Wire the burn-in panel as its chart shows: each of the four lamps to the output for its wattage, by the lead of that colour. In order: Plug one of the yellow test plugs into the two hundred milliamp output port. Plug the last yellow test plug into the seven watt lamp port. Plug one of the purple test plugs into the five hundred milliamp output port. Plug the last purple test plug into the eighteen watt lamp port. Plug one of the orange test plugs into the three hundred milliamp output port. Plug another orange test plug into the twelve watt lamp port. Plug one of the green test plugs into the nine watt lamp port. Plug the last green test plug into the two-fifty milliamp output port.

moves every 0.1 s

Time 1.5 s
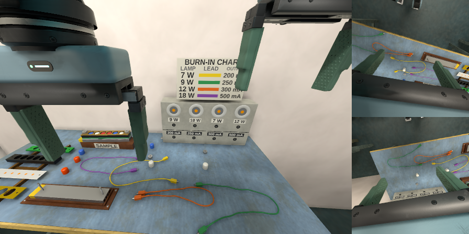C526 R543507294500600500400500500110e602490261 L477528280500600500400500500110e405498269 E500526

hold
B501502499
B505507496
B511513491
B516519487
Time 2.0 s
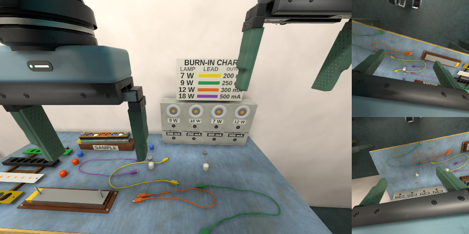C526 R543507294499600501400499500110e603490261 L477528280500600500400500500110e405498268 E500526

B520525484
B524530481
B526533478
B528534477
B529534477
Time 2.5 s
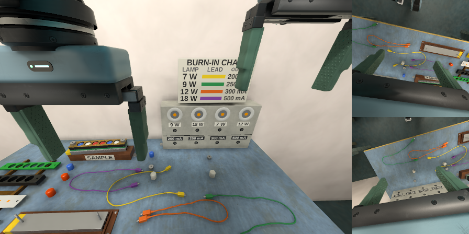C526 R543507294500600500400500500110e604490261 L477528280500600500400500500110e406498266 E500526

B527533478
B525531479
B522527482
B519523485
B514517489
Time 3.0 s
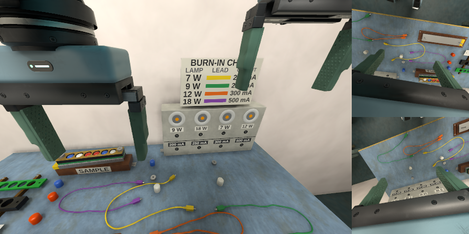C526 R543507294500600500400500500110e603490261 L477528280500600500400500500110e406498267 E500526

B508511493
B503504497
hold
hold
hold
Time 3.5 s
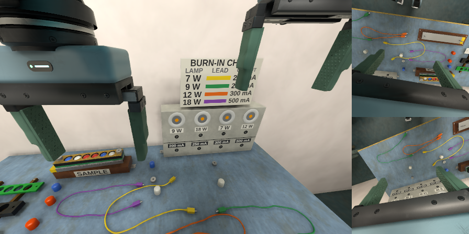C526 R543507294499600500400499500110e602490261 L477528280500600500400500500110e404498269 E500526

hold
hold
hold
hold
R500503501500499499500 L500503502501504500500
R500506502500497499496 L501506504502508500496
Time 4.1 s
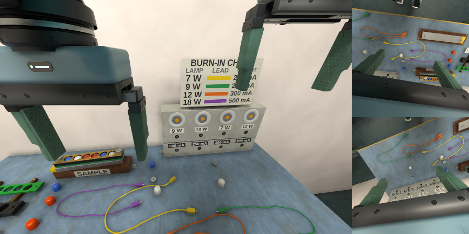C526 R543507294500600500400500500110e602490262 L477529281500600500400500502110e405498269 E500526

R500512504499494497500 L502511507503515499500
R501517505499491496495 L503515511504523499494
R501522507498488495500 L503521515505531498500
R501525509498486494496 L503525516506536498496e493524512
R501527509498485493500 L503526517506538498500e493525511
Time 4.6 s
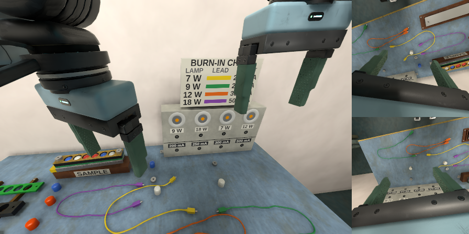C526 R544517297508600499402508482097e602494266 L479538286504600507412500547097e403507274 E500526

R501527508498485493495 L504526518507539499496e493526511
R501528509497486494500 L504527518508539500500e493526510
R502528509497486494496 L504527517509539501495
R504528507497486494500 L504527518510539501500
R507526505497487494495e501510507 L504526518510539501496
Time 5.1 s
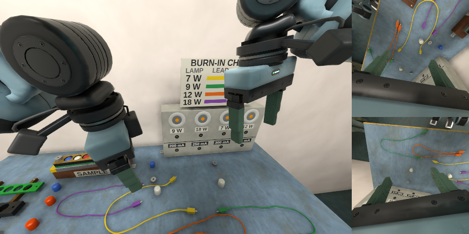C526 R545532302521598497412517456088e600501272 L481552296513598516465490593088e400521280 E500526

R510525503496487495500e504510505 L504526517511539502500
R512525502496487495496 L504526517512538503495
R514526501495488495500 L505526518512538504500
R515525501495488494496e507508501 L505526518513537505496e495519501
R515525501496488494500e507506500 L507526518514536505500e496517500
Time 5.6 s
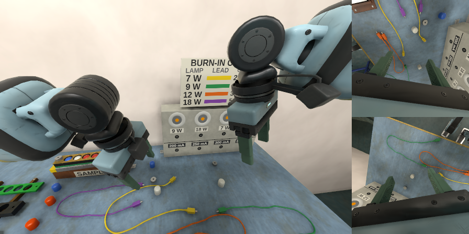C526 R551546303531595495427521435075e604506275 L484566305522595524534470589075e397534281 E500526

R515524500496488495495e507505499 L508524517514535505495e497517501
R515525500494488495500e507507500 L509524518514534505500e499517502
R515525500494488495496e505506500 L510524519514533506496
R515525500494487495500e505507501 L510524519515532506500
R515525500494487495496e503505501 L510524518516532507495
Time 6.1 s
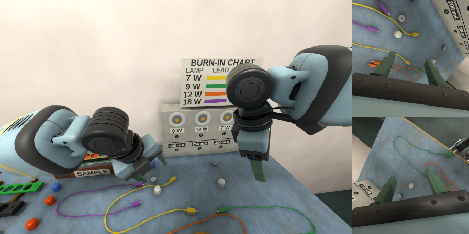C526 R560559303541591495446520418066e607510275 L489579315531590531580458542066e397542282 E500526

R515525500493488494500e503506502 L510524518517532508500
R515524500493488494496e501505502 L510524518517531508496
R515525500492488495500e502506502 L510524518518532509500
R514525500492487495495e501505502 L511524519519533510496
R514524501492487495500e501507503 L511525520520533511500
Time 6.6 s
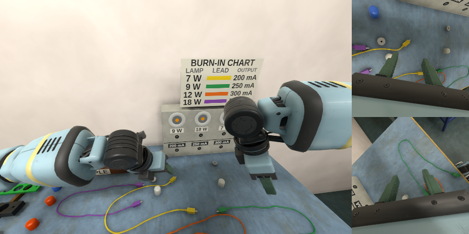C526 R568573303552585493468511406053e608513276 L495592325539583539592469476053e398549283 E500526

R514524501491487495500e502510504 L512526521521532511497
R513522500492489495500e502510504 L512525521520529509500
R511518500494491495496 L511522519517524507500
R507511500496493497500 L508517515512516505500
R504507500498495498500 L505511510507509503500
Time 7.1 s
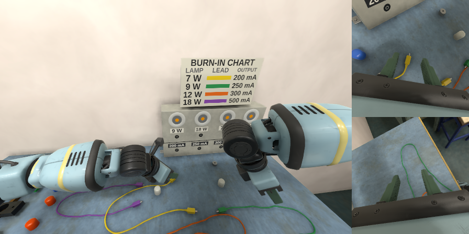C526 R574583303560580493488501401049e608517278 L500604335547576545571497430050e402554285 E500526

R502503500499498499500 L502505505503504501500
hold
L500500500500500500500
hold
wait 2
E500508
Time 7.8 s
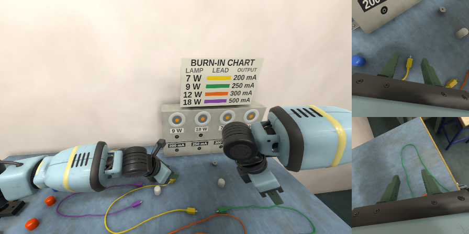C526 R574584303561579493489500401049e608518278 L501606336548575545569500427050e402555285 E500526

E500530
E501557
E501574
E501569
hold
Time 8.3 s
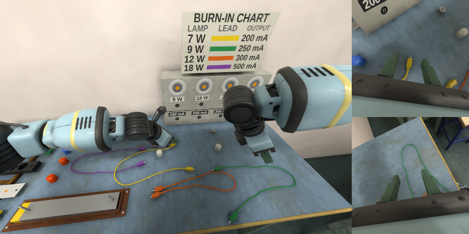C541 R575578306561579493489500401049e609512280 L501600339548575545569500427050e403549288 E500541

hold
hold
hold
hold
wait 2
L500502500500500500476
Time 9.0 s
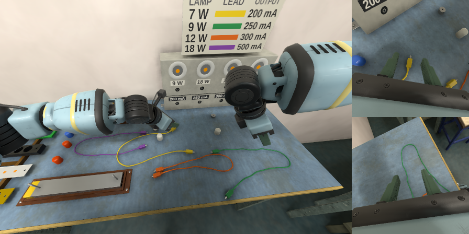C546 R575577307561579493489500401049e609510281 L502598340548575545569500427050e403547290 E500546

L501505499
L501510498500501500500
L501514498
L500517499500501500500
L501519499
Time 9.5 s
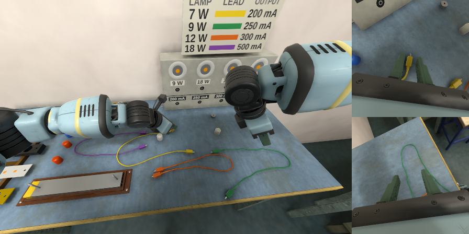C546 R575577307561579493489500401049e609510282 L502604340549575544568500426026e403551289 E500546

L500517499
L500514499
L500509500
L500506500
hold
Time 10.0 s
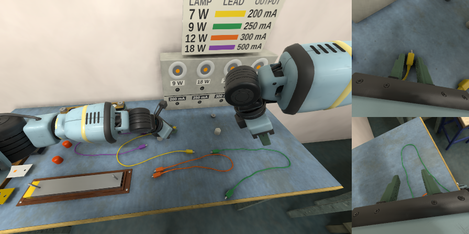C545 R575576307561579493489500401049e609510282 L502610340549575544567500426026e403554289 E500546

hold
L500503500500500501474
hold
hold
hold
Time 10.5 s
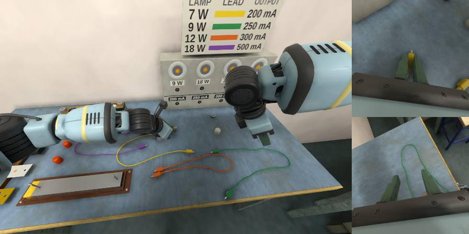C545 R575577307561579493489500401049e609510282 L502610339549575544567500426012e403554289 E500546

hold
hold
R495502501e495497502 L498499502
R489503501500500500503e488495505 L498493502
R480505501e482496509 L497481501
R472507501500500500503e474501514 L495471500500499500500
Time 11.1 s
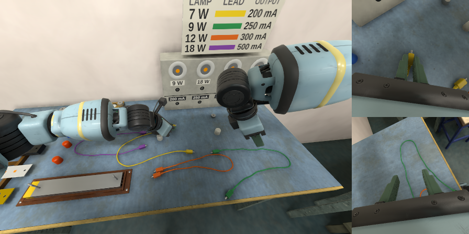C546 R569578307561579493489500401055e604509284 L501604339548575545568500426012e403552289 E500546

R462510502e462499517 L487462501500497500500
R455512503500499500504e455495516 L479458502499496500500
R452513503e452501516 L469454503500494500500
R452514502500499500503e454509515 L462454503500493500500
R452516502e455513513 L458454503500492500500
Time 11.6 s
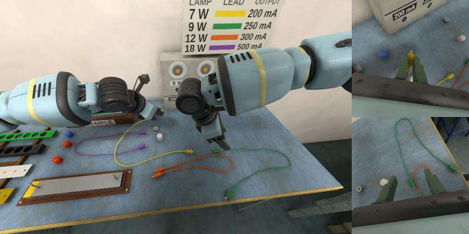C546 R545585309562579494490500400062e581510292 L486581341543575549575500434012e393540284 E500546

R453516503e456514510 L458454503500491500500
R455518503e457515507 L458454503500491500500
R458520502500499501504 L459456503499492500500
R464520502 L463461503500493500500
R471518502 L469468502500494500500
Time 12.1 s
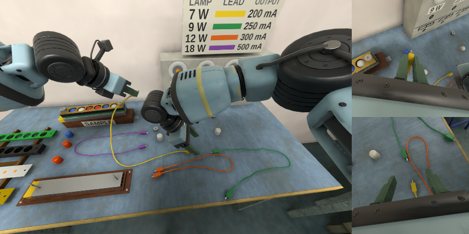C546 R523595310561579494491500400066e559519296 L465559343536575555584500445012e381530273 E500546

R481514501 L479478502500496500500
R489509501 L488487501500497500500
R496505501 L495494501
hold
R500500500 L500500500
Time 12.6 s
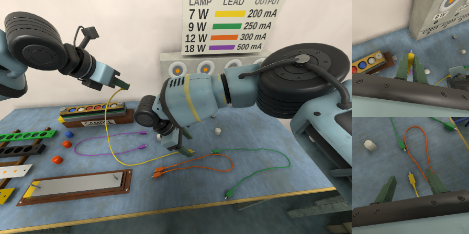C546 R518598311561579495491500400066e553524296 L460554343534575556586500448012e378527270 E500546

hold
hold
hold
hold
hold
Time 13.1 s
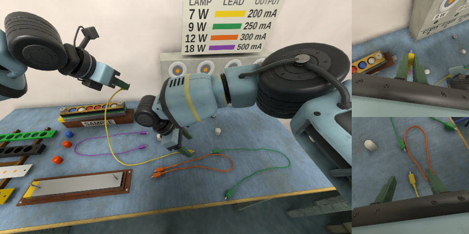C546 R518598311561579495491500400066e553524296 L460554343534575556586500448012e378527270 E500546

R500502500500498500463
R500505500500496500500
R500510500500495500500
R500513501500494500500
R499517501500493500500
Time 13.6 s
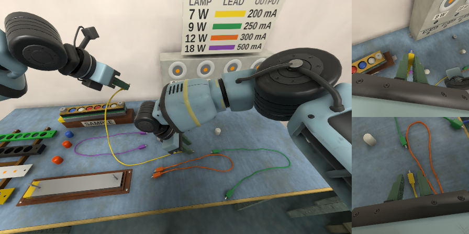C546 R518603311561579500499500400029e552525297 L460554343534575556586500448012e378528270 E500546

R499518501500494500500e494506500
R500516500
R500512500
R500509500
R500506500
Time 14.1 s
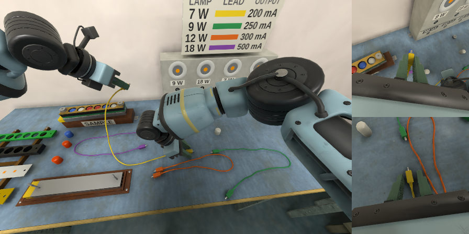C546 R518609311561579502503500400029e550529297 L461553343534575556586500448012e378527270 E500546

hold
R500501500500500500471
hold
hold
hold
hold
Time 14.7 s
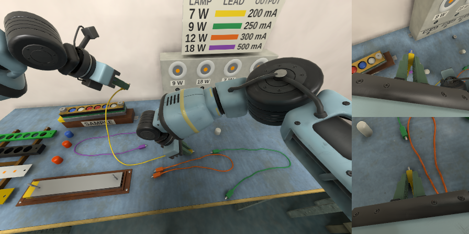C546 R518609311561579502503501400012e550529297 L461553343534575556586500448012e378527270 E500546

hold
R500496499 L499500500
R500488499 Le499496498
R502475501500498500500 L498499500
R505464502500494500500 L497498500500499500500
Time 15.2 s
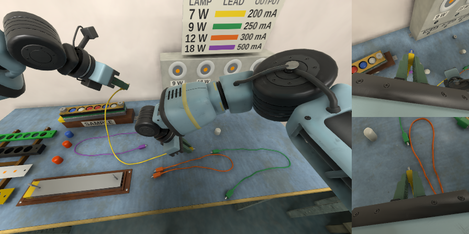C546 R518602311561579504506500400012e552526296 L460554343534575556586500449012e378527269 E500546

R510454503500488500500 L496499501500497500500
R514447505500481500500e523459492 L495498501500496500500
R520445507500474500500e532455488 L495498500500495500500
R524446509500469499500e541456484 L494498500500494500500
R527446510500466499500e550461481 L494499500500493500500
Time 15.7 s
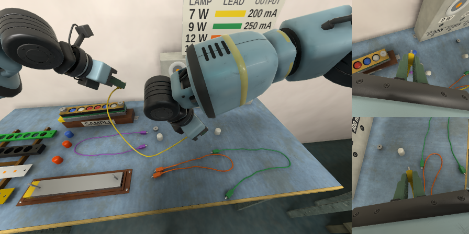C546 R528574315554579530548500412012e567504291 L457553343529575559590500457012e378526269 E500546

R527447511500466500500e556467477 L496499501500493500500
R528453514500468500500e559475474 L502500503500493500500
R529460519500470500500e561490475 L510503505500492500500
R531470526501474500500e561511482 L523506509499491499500
R533479534501479501500e556522486 L536509513499491498500
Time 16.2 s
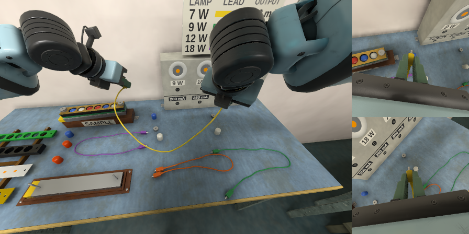C545 R544553325530579554587501450012e599496280 L463554346521576562595498470012e382524274 E500546

R535489541501482501500e549530489 L547513516499491497500
R536494545501484502500e542530488 L553515518500490496500
R536497545501485502500 L556516518500490496500
R536496545501486502500 L557515518500490496500
R535496545501486502500 L556515518500491496500
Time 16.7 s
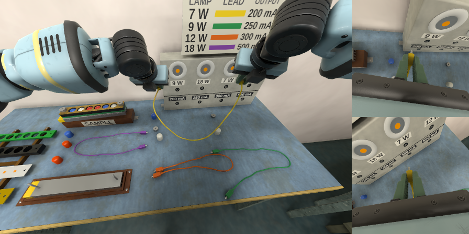C546 R563549348511579560597505476012e620510273 L492562355514575564599492488012e408525291 E500546

R534497545501486502500 L555516517500491496500
R532500544501486502500e510513496 L552517517500491496500e557507515
R528504540501486502500e505511500 L545520516500491496500e552509510
R517515532500488502500 L532528513500492496500e539516506
R505526524500490501500 L516537510501493497500e522521503
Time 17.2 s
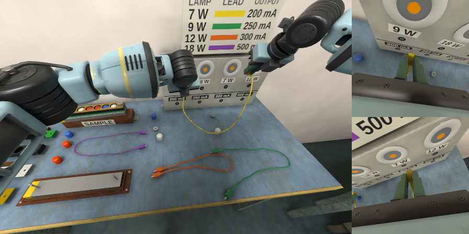C545 R577553368493579561600508500012e624518272 L515574363509575566599485504012e436531299 E500546

R491540515500492501500 L498545507501495498500
R483547508501494501500 L487548505501497498500
R481547503500496501500 L482547502500498499500
R484539501500497501500 L484540501500498499500
R489527501500497501500 L488527501
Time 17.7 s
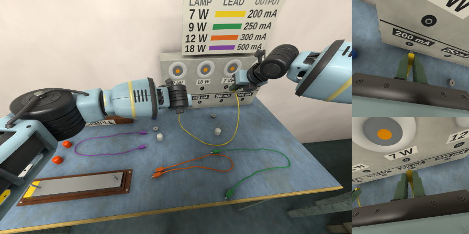C546 R570576372487579560599509509012e623528276 L509598365507574567598482510012e434544299 E500546

R493517500e498505503 L493517500500499500500
R496507500e499500502 L497507500
Re499499501
hold
L500500500
hold
R500500501 L500500501
